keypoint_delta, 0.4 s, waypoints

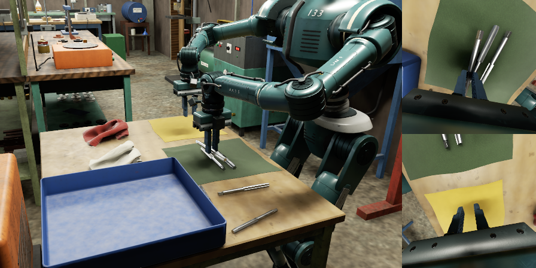R -35 427 1283, 1 100 1, -92 1 -40, 24. L 40 460 1035, 0 100 0, 85 0 52, 14. Base. Camera 518, 1 37 93, 100 -2 0

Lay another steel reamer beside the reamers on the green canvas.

R500500500 L484518518488499491508499511 B500500500
